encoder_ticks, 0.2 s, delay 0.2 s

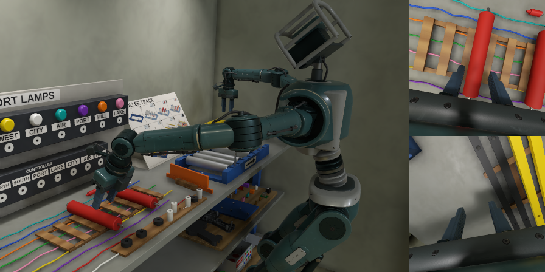R joints 107 54 -116 45 -75 89 -76, 528 -550 971, 0 0 -100, 90 -43 0, 44. L joints 103 75 -115 67 -72 55 -22, 523 577 905, 43 -7 -90, -16 -99 0, 44. Torso joints 355. Base. Camera -70 1342 1365, 35 -90 -27, -93 -37 4
3268,2667,730,2562,1197,3060,1181,44,3220,2905,735,2815,1227,2677,1793,44,355,0,0,2048

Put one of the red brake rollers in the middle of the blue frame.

3268,2667,730,2562,1197,3060,1181,44,3128,2822,743,2717,1296,2618,1751,44,355,0,0,2048
